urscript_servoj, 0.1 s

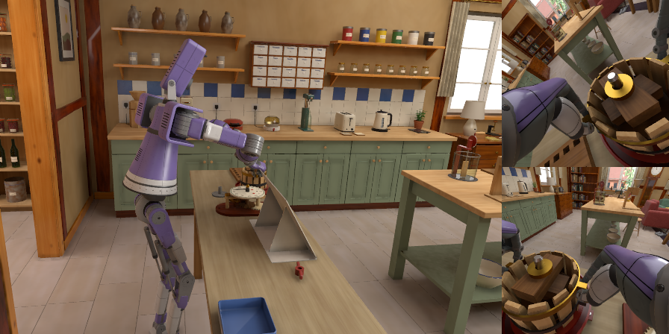R joints 85 30 -105 99 21 -57 129, 530 -14 132, 20 45 -87, 93 -37 2, 5, tips 16 32 124, 16 60 126, 7 45 63, -10 43 55. L joints 86 37 -96 80 53 -42 37, 592 148 131, 6 8 -100, -93 37 -3, 5, tips 15 -32 124, 16 -59 126, 7 -45 62, -11 -43 56. Torso joints 527. Base. Camera -628 -1762 779, 52 81 -27, 85 -53 5
servoj([1.4829, 0.5269, -1.8324, 1.7295, 0.3686, -0.9939, 2.2557]) # right
rq_move(241) # right
set_thumb([0.016, 0.032, 0.124]) # right
set_index([0.016, 0.060, 0.126]) # right
set_middle([0.007, 0.045, 0.063]) # right
set_ring([-0.010, 0.043, 0.055]) # right
servoj([1.4968, 0.6470, -1.6707, 1.3916, 0.9219, -0.7394, 0.6436]) # left
rq_move(241) # left
set_thumb([0.015, -0.032, 0.124]) # left
set_index([0.016, -0.059, 0.126]) # left
set_middle([0.007, -0.045, 0.062]) # left
set_ring([-0.011, -0.043, 0.056]) # left
set_torso([0.527])
set_base([0.000, 0.000, 0.0000])

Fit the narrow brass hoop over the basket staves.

rq_move(197) # right
set_thumb([0.015, 0.018, 0.124]) # right
set_index([0.015, 0.074, 0.126]) # right
set_middle([0.007, 0.045, 0.067]) # right
set_ring([-0.010, 0.042, 0.060]) # right
rq_move(217) # left
set_thumb([0.015, -0.026, 0.124]) # left
set_index([0.015, -0.066, 0.125]) # left
set_middle([0.007, -0.045, 0.067]) # left
set_ring([-0.010, -0.041, 0.062]) # left
